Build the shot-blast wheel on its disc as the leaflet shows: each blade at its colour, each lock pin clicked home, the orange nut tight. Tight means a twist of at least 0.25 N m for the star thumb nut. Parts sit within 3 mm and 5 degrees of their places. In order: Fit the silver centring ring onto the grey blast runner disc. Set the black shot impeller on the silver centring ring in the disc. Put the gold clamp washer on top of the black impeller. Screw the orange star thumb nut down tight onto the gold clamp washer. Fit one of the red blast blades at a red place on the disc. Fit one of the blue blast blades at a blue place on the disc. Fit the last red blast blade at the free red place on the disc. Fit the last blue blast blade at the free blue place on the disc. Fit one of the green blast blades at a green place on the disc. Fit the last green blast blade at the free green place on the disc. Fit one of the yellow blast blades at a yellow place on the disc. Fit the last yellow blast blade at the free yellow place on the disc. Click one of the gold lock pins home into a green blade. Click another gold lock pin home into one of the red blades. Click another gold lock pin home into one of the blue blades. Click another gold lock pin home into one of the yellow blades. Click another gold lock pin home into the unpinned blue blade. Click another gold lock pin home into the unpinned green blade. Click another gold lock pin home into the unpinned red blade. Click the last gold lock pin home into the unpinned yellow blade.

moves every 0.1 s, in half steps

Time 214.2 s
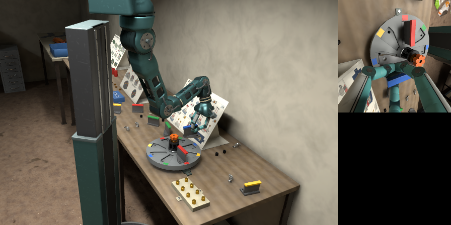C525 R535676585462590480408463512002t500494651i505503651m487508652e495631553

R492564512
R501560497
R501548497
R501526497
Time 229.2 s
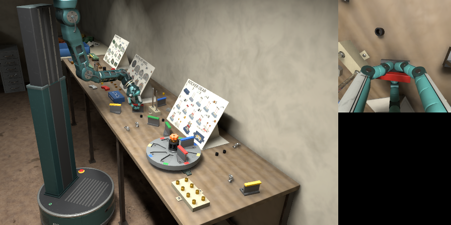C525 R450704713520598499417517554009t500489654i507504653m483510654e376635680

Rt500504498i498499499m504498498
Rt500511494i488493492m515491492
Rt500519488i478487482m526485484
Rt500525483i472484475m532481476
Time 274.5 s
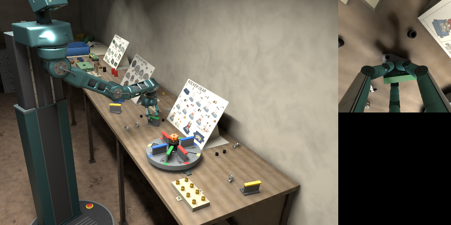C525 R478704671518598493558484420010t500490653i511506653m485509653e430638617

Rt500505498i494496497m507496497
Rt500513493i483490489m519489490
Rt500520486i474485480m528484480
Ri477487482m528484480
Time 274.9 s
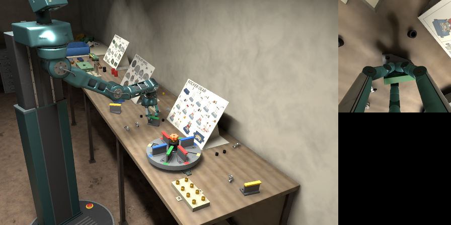C525 R478704671517598493558484420004t500493652i507504651m486508652e430638617

R500494500t500514491i482490487m522487486
R501474502
R499450503499500498500
R499424503t500516490i480488485m525485483
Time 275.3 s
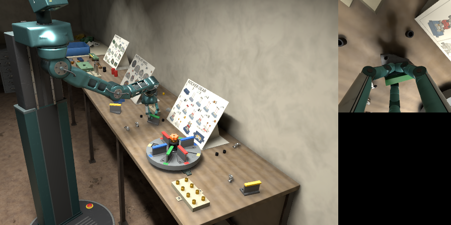C525 R478699671518598493558484420003t500494651i506503650m486508652e429639617

R502404495498504501500t500519488i477487482m528484480
R519400471498518501500t500521486i475486479m530483477
R537412444496534500500
R552436421494548500500
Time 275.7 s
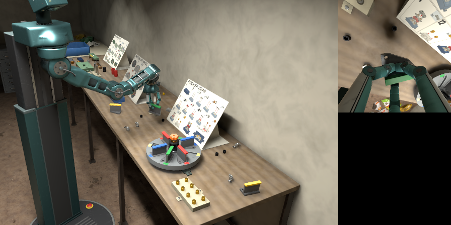C525 R482679665517598489547482414002t500494651i506503650m487508652e432637615

R560458409494556500500
R562476402494558500500
R561482400494558500500
R561486400495560498500
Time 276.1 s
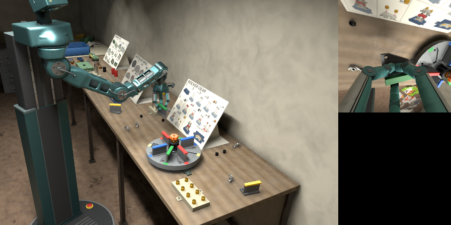C525 R496673644509597479506478403002t500494651i506503650m487508652e439636607

R560488398495560498500
R558490397495558498500
R555492396496560495500
R552496395496560495500
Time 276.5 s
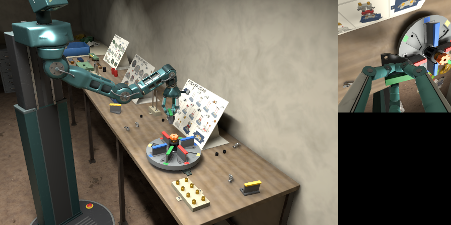C525 R509672622499597474462476411002t500494651i506503650m487508652e445634597

R551500396496558495500
R544518407498552494500
R535540423498542494500
R518556457497524497500
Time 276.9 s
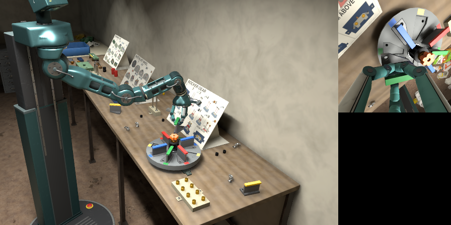C525 R519676601492596475430477433002t500494651i506503650m487508652e449632588

R504560488
R499556503
R497544503499498498500
R499524503
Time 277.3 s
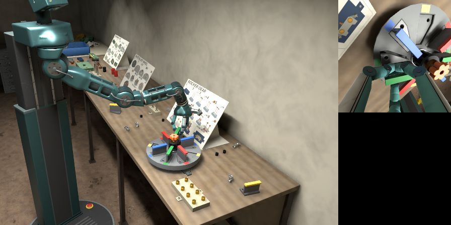C525 R520688599491596474427476436002t500494651i506503650m487508652e448634587

hold
hold
hold
hold
hold
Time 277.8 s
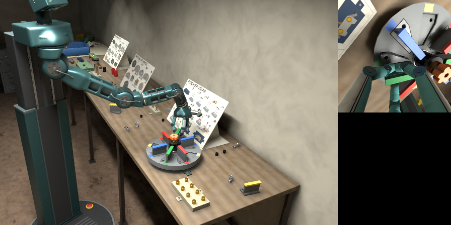C525 R520690600492596474427477435002t500494651i506503650m487508652e448635587

R497500499499500503500
R497504497498502505500
R499506498498502505500
R500510500
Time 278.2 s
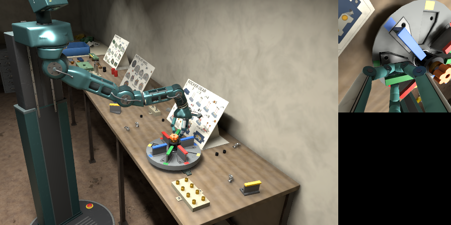C525 R520691599489596473427474436002t500494651i506503650m487508652e449632587

R500510500
R498510501
R498504501
R498500501
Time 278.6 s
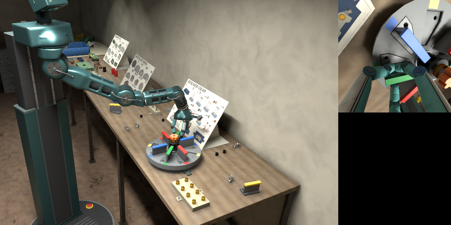C525 R520694599489596473427474436002t500494651i506503650m487508652e449632587

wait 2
Rt500511494i487492491m516491491
Rt500499500i499500500m501500500
Ri501500500m499500500
R497498499t500499500i501501500m499500500
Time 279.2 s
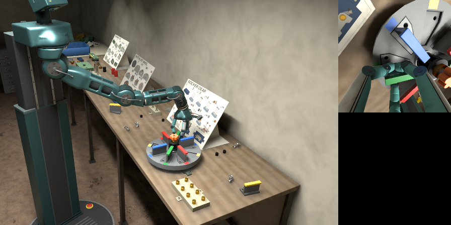C525 R520694599489596473427474436006t500492652i507504651m484509653e449632587

R497498499t500499499i501501499m499500499
R498496501t500498499i502501499m499501499
Rt500488500i509505500m493504499
R498492501t500480500i516509501m489506500
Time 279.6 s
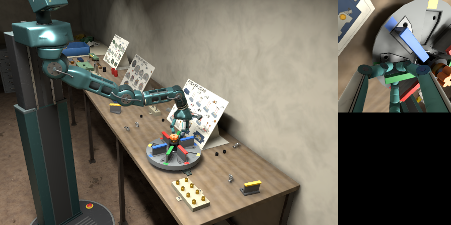C525 R520693599489596473428474436019t500484651i513507650m481511652e449632587

R498476501503500501500t500484501i516509502m492505501
R496454501t500494501i508505502m497502501
R496428501i502501501m501499500
R493414509501498502500
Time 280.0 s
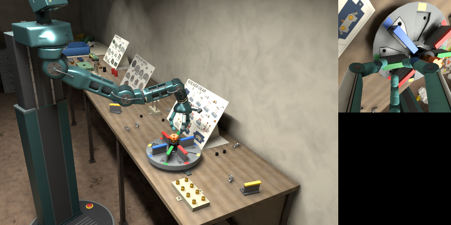C525 R519681600489596474428474436038t500473653i524514652m476514653e449632587

R474418538501492504500
R449438570505488507500
R434464593505486509500
R428488599505484509500
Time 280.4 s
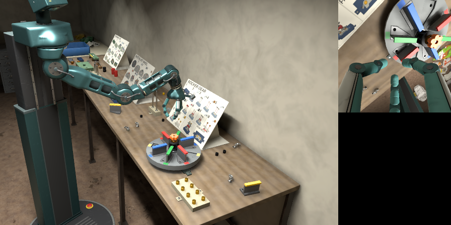C525 R507669616487596476435474428037t500474653i523513652m476514653e447633594

R426504600505482509500
R426508598507482508500
R425510596507482508500
R424514595507482508500
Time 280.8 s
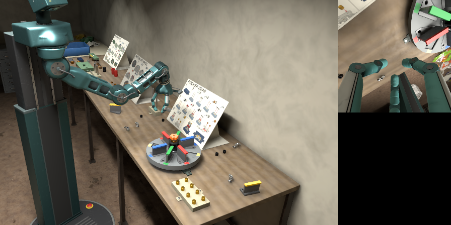C525 R490671637485597479448474419037t500474653i523513652m476514653e439638603

R423516595508484505500
R422516593508484505500
R421514592510482505500
R419516590510482505500
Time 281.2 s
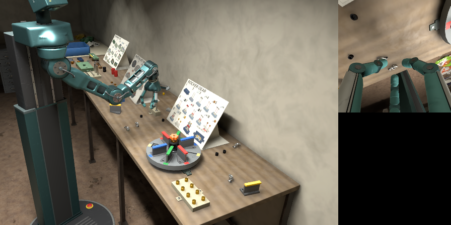C525 R473675657484597483460478411037t500474653i523513652m476514653e430642612

R416516589510484505500
R416516589510484505500
R415516587510484505500
R415514585512484504500
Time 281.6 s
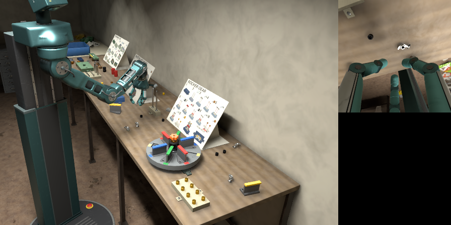C525 R453678677483598488472483405037t500474653i523513652m476514653e421644619

R414514584511484502500
R414516584511484502500
R412516584514484503500
R413516582514484503500
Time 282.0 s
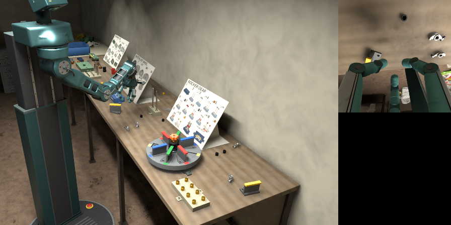C525 R434682695482598495484492402037t500474653i523513652m476514653e411645626

R419516573513486501500
R426514566511488502500
R442512551509490501500
R459508534509494501500
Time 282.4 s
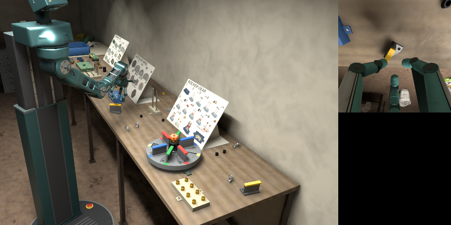C525 R419685708481598500493498400037t500474653i523513652m476514653e404643631

R478504517
hold
R500500500500498500500
hold
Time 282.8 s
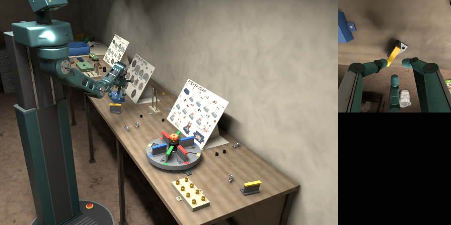C525 R417685710481598501494500400037t500474653i523513652m476514653e403643632

R500500500500500500500
R500504500t500498500i501501500m499501500
R502526499
R503552501
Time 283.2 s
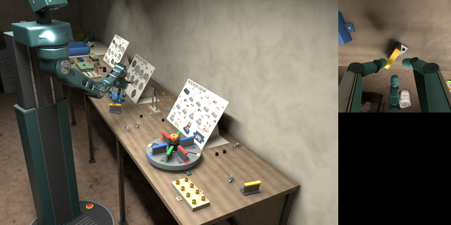C525 R417689710480598501494500400039t500472653i524514652m476514653e402643632

R501564502
R500562500
R499552496
R500540496501502497500
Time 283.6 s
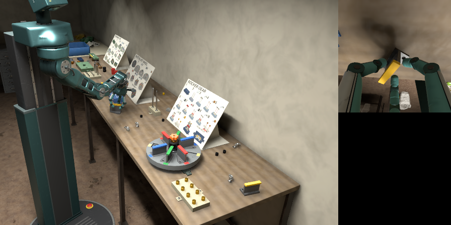C525 R417702710480598501494500400040t500472653i524514652m475514653e402644631

R501520497
R499506498
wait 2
Rt500503500i498499500m503498500
Rt500505500i496498500m505497500
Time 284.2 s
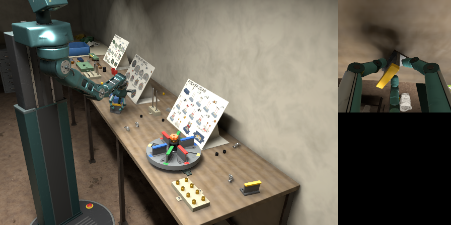C525 R417704709481598501493500400040t500472653i524514652m475514653e402645630

Rt500505500
Rt500505500i496498500m505497500
Rt500505500i496498500m505497500
Rt500505500i496498500m505497500
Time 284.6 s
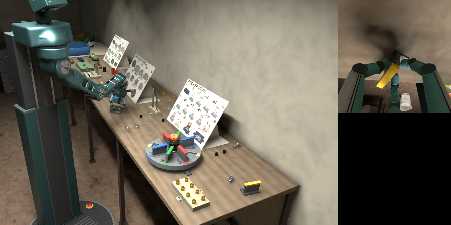C525 R417704709481598501493500400026t500479653i519511652m482510653e402645630

Rt500505500i496498500m505497500
Rt500505500i496498500m505497500
Rt500505500i496497500m505497500
Rt500500499i496497500m505497500
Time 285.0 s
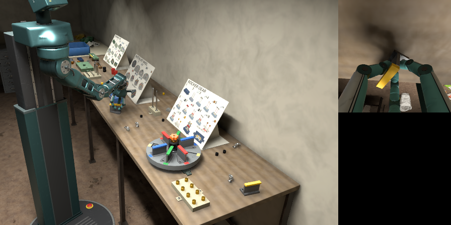C525 R417704710481598501493500400015t500484653i515509653m487507653e402645630

Rt500499499i495497500m501499499
Ri495497500
Ri495497500
Ri495497500
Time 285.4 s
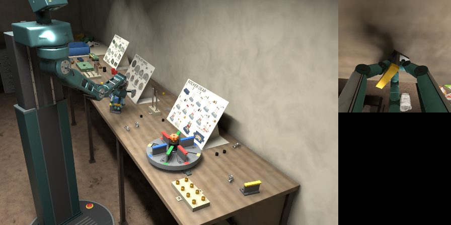C525 R417704709481598501493500400012t500483652i510506653m489507652e402645630

Ri494497499
Rt500504499i493496496m505497498
Rt500514493i483490487m516491490
Rt500522487i474485478m525486481
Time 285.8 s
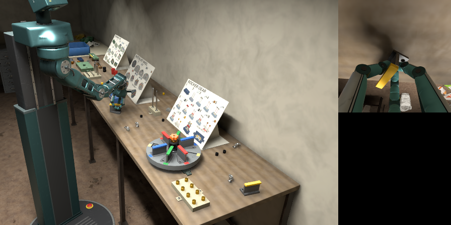C525 R417704709481598501493500400007t500483652i507504653m491505651e402645630

R500494500t500524485i474484477m524486481
R500474500501498502500i475485479m522487483
R500448500t500523487i475485479
R500416500i475485479m521487483
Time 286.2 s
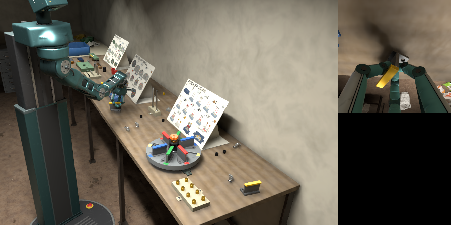C525 R417699709481598501494500400002t500485651i505503651m494503649e402645630

R502396495i475485479m521487483
R517390477499498503500
R532396454498498505500i476484479m521487483
R549416432498498507500i476484479m521487483
